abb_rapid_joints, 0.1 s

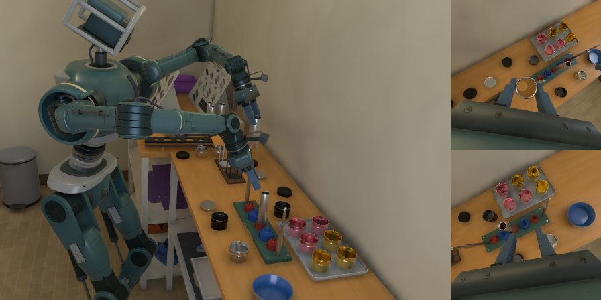R joints 108 29 -112 92 -98 56 -128, 593 -97 230, 49 13 -86, 26 -96 0, 40. L joints 119 50 -106 107 88 -69 45, 529 199 321, 48 -10 -87, -23 -97 -1, 39. Torso joints 437. Base. Camera 715 -1199 830, -18 89 -41, 97 24 9
T_ROB_R: MoveAbsJ [108.3,28.8,-112.3,91.6,-98.4,56.0,-127.5], vmax, fine, tool0;
T_ROB_R: g_MoveTo 39.8;
T_ROB_L: MoveAbsJ [119.1,50.1,-106.4,107.3,88.3,-69.4,44.8], vmax, fine, tool0;
T_ROB_L: g_MoveTo 38.9;
Set_torso [437.3];
Set_base [0.0,0.0,0.0];

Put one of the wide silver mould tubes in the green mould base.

T_ROB_R: MoveAbsJ [108.3,28.9,-112.3,91.6,-98.4,56.0,-127.6], vmax, fine, tool0;
T_ROB_L: MoveAbsJ [117.0,42.0,-105.0,101.5,90.0,-66.9,42.6], vmax, fine, tool0;
T_ROB_L: g_MoveTo 0.5;
